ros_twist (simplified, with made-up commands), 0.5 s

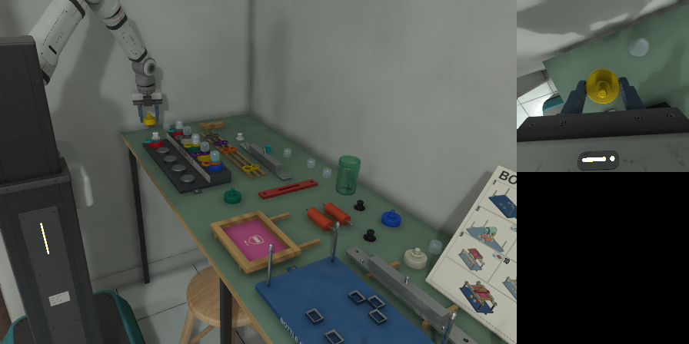R 429 -447 69, 16 -5 -99, -26 -96 1, 50. Base. Camera -1136 -23 631, 76 -46 -45, -50 -86 3

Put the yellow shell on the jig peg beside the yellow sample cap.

twist: {linear: {x: -0.057, y: 0.007, z: 0.111}, angular: {x: -0.01, y: -0.01, z: -0.29}}
gripper: {position: 0.047}
cmd_vel: {linear: {x: 0.000, y: 0.000}, angular: {z: 0.000}}
